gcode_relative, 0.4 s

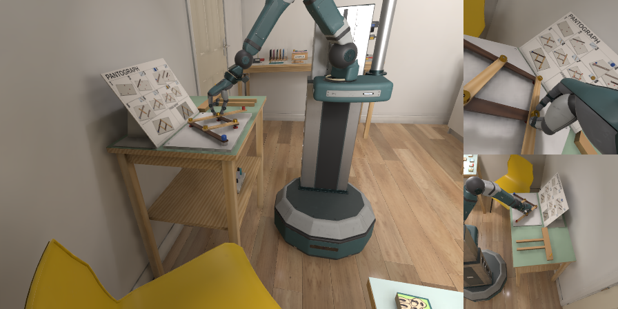R 295 -504 853, 2 -6 -100, 40 -91 6, 8, tips 16 31 124, 16 63 126, 7 45 70. Base. Camera 1284 -163 1174, -85 -25 -46, -25 97 -7

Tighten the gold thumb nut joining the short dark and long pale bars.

G91 G1 X0.0 Y0.0 Z0.0 A0.0 B0.0 C0.0 S2.3
M100 (thumb) -13.3 7.6 0.1
M100 (index) 12.9 -6.4 -0.2
